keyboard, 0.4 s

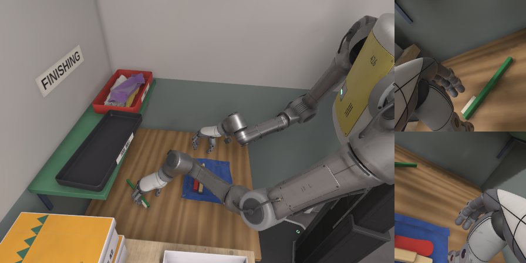R 57 787 760, -15 99 -4, -92 -12 36, 47, tips 14 20 134, 25 83 135, 6 84 135, -12 85 132. L -169 825 524, -10 100 2, 94 8 32, 54, tips 13 -16 135, 25 -86 136, 7 -86 135, -12 -87 131. Base. Camera 885, 3 66 75, 100 -4 0

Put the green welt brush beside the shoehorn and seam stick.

R> d2 r17 w31 e3 z3 L> a18 f14 s6 q1 x1
